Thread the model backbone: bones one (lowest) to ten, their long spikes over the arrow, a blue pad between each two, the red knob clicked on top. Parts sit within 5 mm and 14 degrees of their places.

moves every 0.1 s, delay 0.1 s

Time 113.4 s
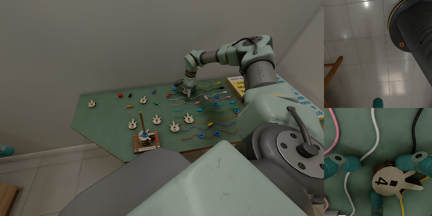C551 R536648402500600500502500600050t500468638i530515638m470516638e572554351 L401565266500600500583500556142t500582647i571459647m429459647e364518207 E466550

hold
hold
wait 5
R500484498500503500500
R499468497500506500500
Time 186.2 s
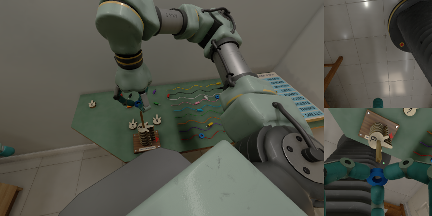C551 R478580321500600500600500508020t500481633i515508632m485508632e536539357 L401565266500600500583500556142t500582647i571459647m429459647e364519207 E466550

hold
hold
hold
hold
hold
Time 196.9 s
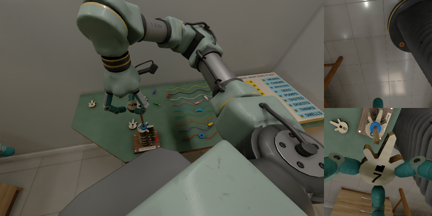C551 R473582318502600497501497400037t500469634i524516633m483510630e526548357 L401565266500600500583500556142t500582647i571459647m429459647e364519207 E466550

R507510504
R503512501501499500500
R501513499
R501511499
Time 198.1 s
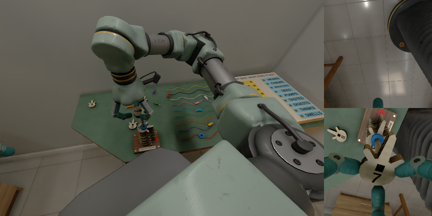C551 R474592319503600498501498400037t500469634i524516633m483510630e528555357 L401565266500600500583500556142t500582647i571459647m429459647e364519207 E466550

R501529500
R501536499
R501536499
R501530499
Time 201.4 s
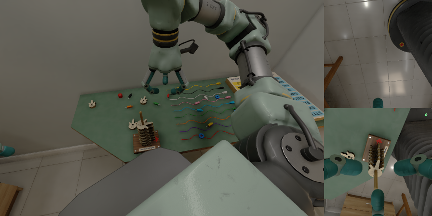C551 R505574334502600498496498400043t500469633i525515632m475514632e566541353 L401565266500600500583500556142t500582647i571459647m429459647e364519207 E466550

R557517530501502500500t500502500
R556521530501502500500t500502500
R554523530501502500500t500502500
R553526531t500503499i497498499m503498499
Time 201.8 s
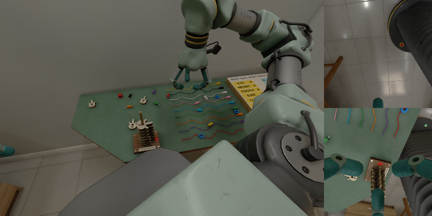C551 R525582345501600499494499400039t500472633i524514632m476514632e590546342 L401565266500600500583500556142t500582647i571459647m429459647e364519207 E466550

R552527531501502500500t500501500i499500500m501500500
R551529531
R550529530501502500500i501501501m499501501
R549531530
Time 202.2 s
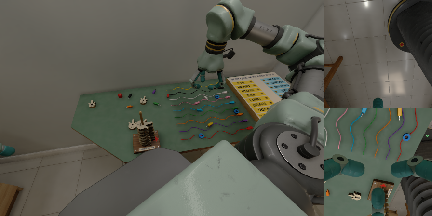C551 R543593357500600499492499400037t500473632i523513632m477513632e605550329 L401565266500600500583500556142t500582647i571459647m429459647e364519207 E466550

R548532531502501501500m499500500
R547534532
R546535532501501500500
R544536532
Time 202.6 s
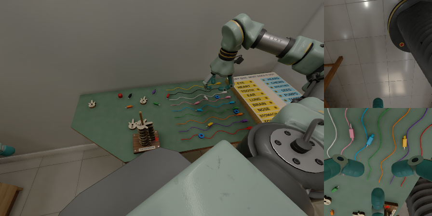C551 R560605369499600499491499400038t500473633i523514633m477513632e612551321 L401565266500600500583500556142t500582647i571459647m429459647e364519207 E466550

R541537533
R539538535
R537540535
R533542537
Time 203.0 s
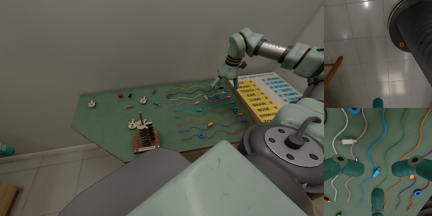C551 R575620382500600499491499400038t500473633i523514633m477513632e611552322 L401565266500600500583500556142t500582647i571459647m429459647e364519207 E466550

R527542537
R519539535
R510532530
R504520519
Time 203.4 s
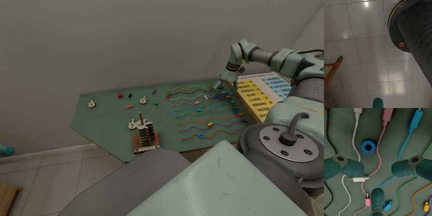C551 R584635395500600499491499400038t500473633i523514633m477513632e604557330 L401565266500600500583500556142t500582647i571459647m429459647e364519207 E466550

hold
hold
hold
R499498498501500500500
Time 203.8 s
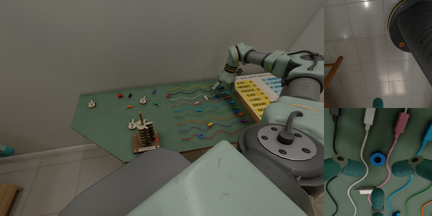C551 R584637397500600499491499400038t500473633i523514633m477513632e602558332 L401565266500600500583500556142t500582647i571459647m429459647e364519207 E466550

hold
hold
R499513500
R499528500
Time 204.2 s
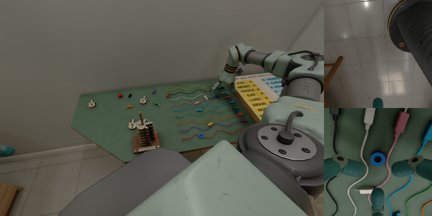C551 R584638397500600500491500400038t500473633i523514633m477513632e602558332 L401565266500600500583500556142t500582647i571459647m429459647e364519207 E466550

R499533499
R500526499
R500515499
R500508498
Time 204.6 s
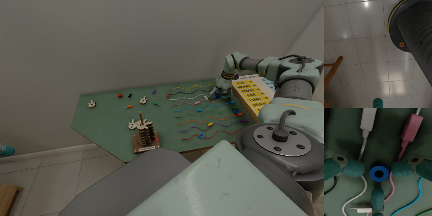C551 R584649397500600500491500400038t500473633i523514633m477513632e599562334 L401565266500600500583500556142t500582647i571459647m429459647e364519207 E466550

R500503498
hold
hold
Rt500505500i496498500m504498500
Ri496497500
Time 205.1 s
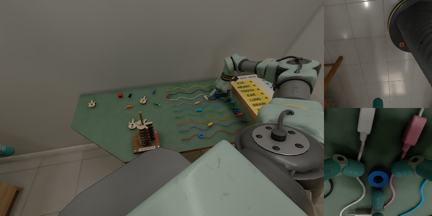C551 R584650397500600500491500400038t500473633i523514633m477513632e599563334 L401565266500600500583500556142t500582647i571459647m429459647e364519207 E466550

Rt500505500i496497500m504498500
R499498499t500503500i496497500m504498500
Rt500503500i495497500m504498500
Rt500503500m504498500
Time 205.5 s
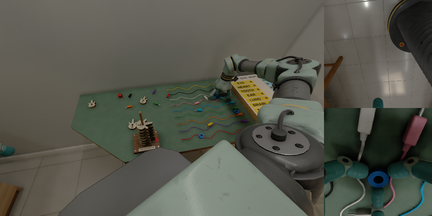C551 R584650397500600500491500400026t500479633i518510633m481511633e599563334 L401565266500600500583500556142t500582647i571459647m429459647e364519207 E466550

Rt500503500i495498500m504498500
Rt500499499i499500499m501499499
Rt500501498i496498497m503498497
Rt500502498i495497497m504497497
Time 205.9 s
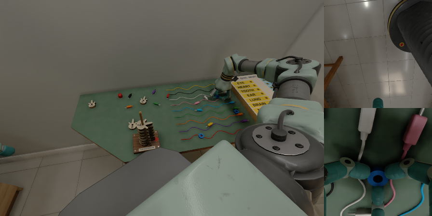C551 R584650397500600500491500400022t500480633i516509633m483509633e599563334 L401565266500600500583500556142t500582647i571459647m429459647e364519207 E466550

Rt500503498i495497497
Rt500503499m504498498
Ri496498498
hold
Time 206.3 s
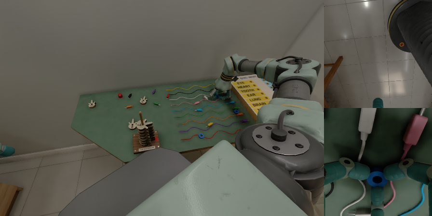C551 R584650397500600500491500400020t500480632i515508632m484508632e599563334 L401565266500600500583500556142t500582647i571459647m429459647e364519207 E466550

hold
hold
hold
R499498498
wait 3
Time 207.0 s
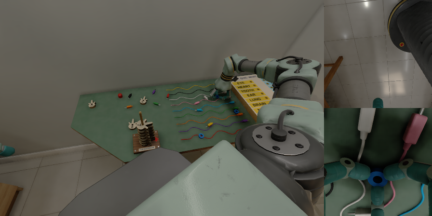C551 R584650397500600500491500400020t500481632i514508632m484508632e599563334 L401565266500600500583500556142t500582647i571459647m429459647e364519207 E466550

R497484497
R493469494
R484455488
R476451481
R468452475
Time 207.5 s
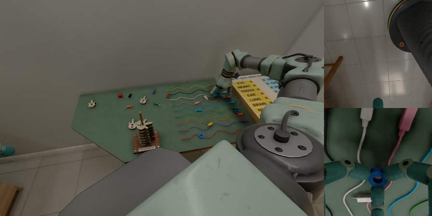C551 R580640394500600500491500400020t500481632i514508632m484508632e604558330 L401565266500600500583500556142t500582647i571459647m429459647e364519207 E466550

R464455472
R460459470500499500500
R459462469500497500500
R457464468499493500500
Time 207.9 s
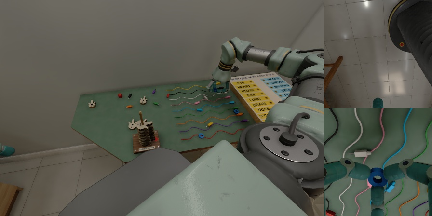C551 R569626386500600501491501400020t500481632i514508632m484508632e607555327 L401565266500600500583500556142t500582647i571459647m429459647e364519207 E466550

R456466467499491500500
R454468467499489500500
R454470466500489500500i497497498e488495513 Le500500501
R453471466499489500500
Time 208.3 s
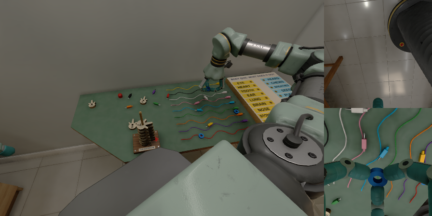C551 R551612373500600501503501400020t500481632i514508632m484508632e605553329 L401565266500600500583500556142t500582647i571459647m429459647e364519207 E466550

R454472465499489500500
R453473465499489501500
R453474465500489501500
R452475465500489501500
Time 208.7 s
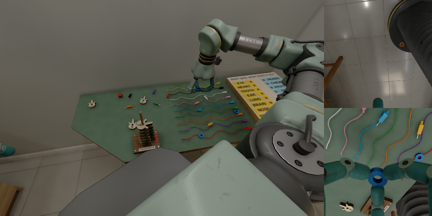C551 R534603361500600501517501401019t500481632i515507632m484508632e598551336 L401565266500600500583500556142t500582647i571459647m429459647e364519207 E466550

R452476464499489500500
R452477464499489500500
R452477464499489500500
R451478464500489500500
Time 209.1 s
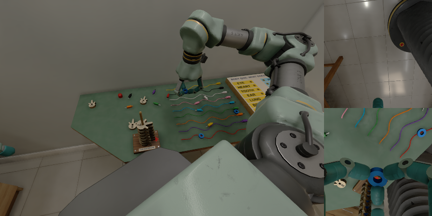C551 R519595350500600500528500404019t500481632i515507632m484508632e587549344 L401565266500600500583500556142t500582647i571459647m429459647e364519207 E466550

R451479463500489500500
R451480463500489500500e439486522
R451481463499489500500
R451481463499489501500
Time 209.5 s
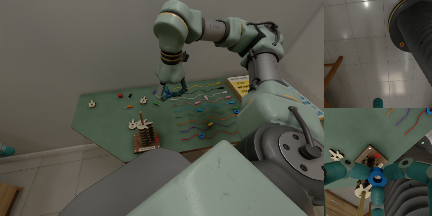C551 R499587336500600501543501410019t500481632i515507632m484508632e561543354 L401565266500600500583500556142t500582647i571459647m429459647e364518207 E466550

R452482464499489501500
R457485468500490501500
R465488473500492500500
R479492483
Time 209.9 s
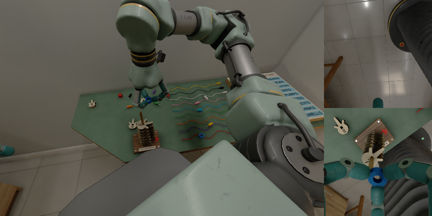C551 R482581324500600501555501416019t500481632i515507632m484508632e539539357 L401565266500600500583500556142t500582647i571459647m429459647e364518207 E466550

hold
R500499498
hold
hold
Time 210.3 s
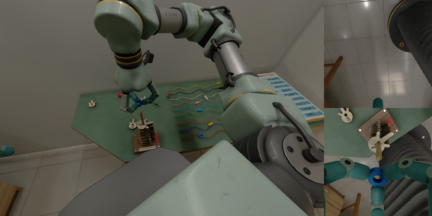C551 R478580321500600501557500418019t500481632i515507632m484508632e535538357 L401565266500600500583500556142t500582647i571459647m429459647e364518207 E466550

hold
hold
hold
R502499500
hold
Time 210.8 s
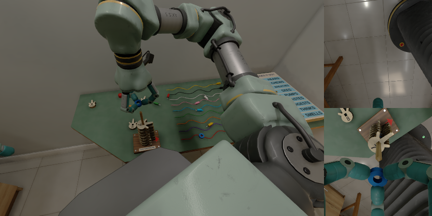C551 R478580321500600500557500418019t500481632i515507632m484508632e536538357 L401565266500600500583500556142t500582647i571459647m429459647e364518207 E466550

hold
hold
hold
R501508499500499500500
R501517499
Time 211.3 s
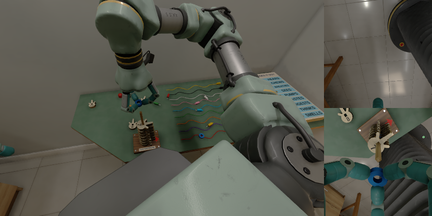C551 R478580321500600500557500418019t500481632i515507632m484508632e536539357 L401565266500600500583500556142t500582647i571459647m429459647e364518207 E466550

R502521499
R502518500
R501513500
R501509499
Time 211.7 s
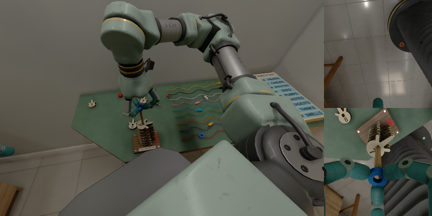C551 R479587321500600500557500418019t500481632i515507632m484508632e536544357 L401565266500600500583500556142t500582647i571459647m429459647e364518207 E466550

R501506499
R501504499
R501504499
R501503499
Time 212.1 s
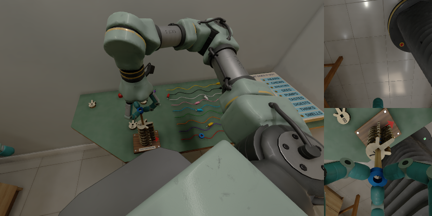C551 R478590321500600500557500418019t500481632i515507632m484508632e536545357 L401565266500600500583500556142t500582647i571459647m429459647e364518207 E466550

R501503499
R501503500
R501505500
R501506500
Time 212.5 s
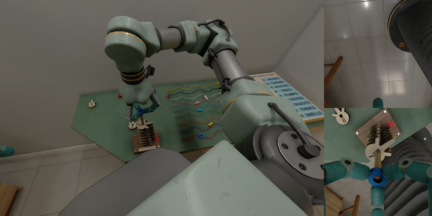C551 R478591321500600500557500418019t500481632i515507632m484508632e536546358 L401565266500600500583500556142t500582647i571459647m429459647e364518207 E466550

R501509499
R501514499
R501528499
R501539500
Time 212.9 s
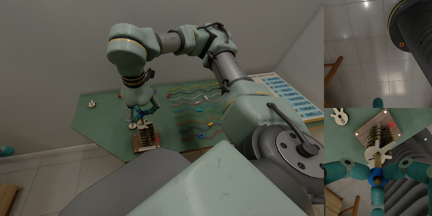C551 R478595321500600500557500418020t500481632i515507632m484509632e537548358 L401565266500600500583500556142t500582647i571459647m429459647e364518207 E466550

R501537499i496498498m503497499
R501525499i497499498m502498499
R501512499t500501500i499499500m501499500
Rt500499500i501500500m500501499
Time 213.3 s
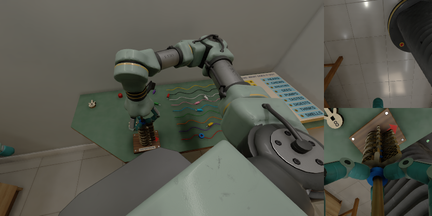C551 R478608321500600500557500418021t500480632i515508632m484508632e537557358 L401565266500600500583500556142t500582647i571459647m429459647e364518207 E466550

Rt500498500i502501500m499501500
Rt500497499i503502499m497502499
Rt500496500i504502500m496502500
Rt500495500i506504500m495503500
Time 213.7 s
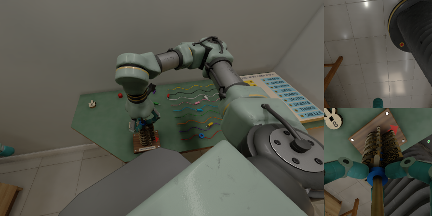C551 R479609321500600500557500418026t500478632i518509632m482510632e538557358 L401565266500600500583500556142t500582647i571459647m429459647e364518207 E466550

hold
Ri503503500
hold
hold
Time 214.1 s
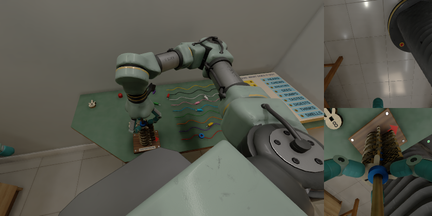C551 R479609321500600500557500418036t500473632i523513633m477512632e538557358 L401565266500600500583500556142t500582647i571459647m429459647e364518207 E466550

hold
R496486506
R492473513m500501500
R488461520500496501500
R487460523499491500500
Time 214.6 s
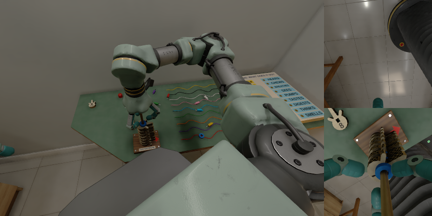C551 R476601325500600500558500419037t500473632i523513633m477513632e537552358 L401565266500600500583500556142t500582647i571459647m429459647e364518207 E466550

R489466522500485500500
R492475518500481500500t500496500i504502500m496502500
R494482516500478500500t500492505i509505506m490505506
R494486516500477500500t500491506
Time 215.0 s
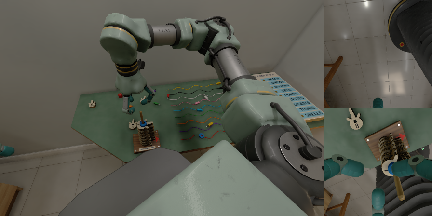C551 R472591332500600500574500433044t500470633i527515634m474515634e537542357 L401565266500600500583500556142t500582647i571459647m429459647e364518207 E466550

R495490518500477500500
R495495519500477501500
R496502519500477501500t500498501
R497509517501477501500t500499500
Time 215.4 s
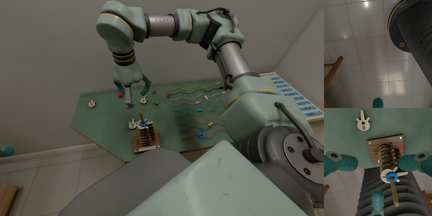C551 R470589338500600499589500454057t500464638i532518638m468518638e538539357 L401565266500600500583500556142t500582647i571459647m429459647e364518207 E466550

R498514514501477500500t500500499
R498518511501478500500t500500501
R498520508500478500500t500500501
R498521506500477500500
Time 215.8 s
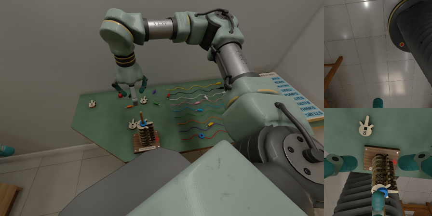C551 R469596344500600500599500485057t500463639i532518639m468518638e538540357 L401565266500600500583500556142t500582647i571459647m429459647e364518207 E466550

R499521504500477500500
R499521503500477501500
R499521501500478501500
R498522500500478500500
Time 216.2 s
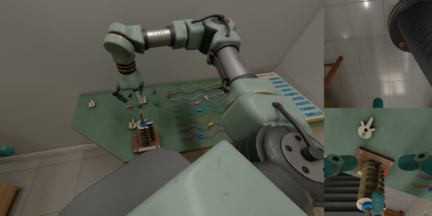C551 R468604346500600499599500514057t500463639i532518639m468518638e538544357 L401565265500600500583500556142t500582647i571459647m429459647e364518207 E466550

R497521499500477500500
R497522499500477500500
R497521499500477501500
R497521498501478501500
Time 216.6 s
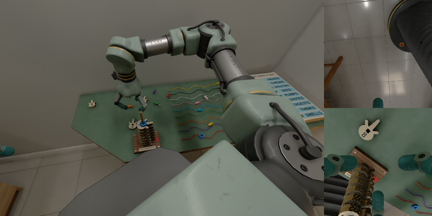C551 R467611345501600499592500538057t500463639i532518639m468518638e536546357 L401565265500600500583500556142t500582647i571459647m429459647e364518207 E466550

R497521497501478501500
R496521496500477500500
R496521495500477500500
R494520495500477500500
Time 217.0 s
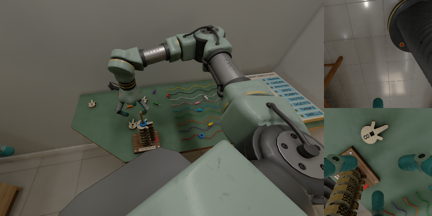C551 R465620344501600500575500566057t500463639i532518639m468518638e533550357 L401565265500600500583500556142t500582647i571459647m429459647e364518207 E466550

R494520494500478500500
R494520494500478500500
R493519493500477501500
R493519493500477501500
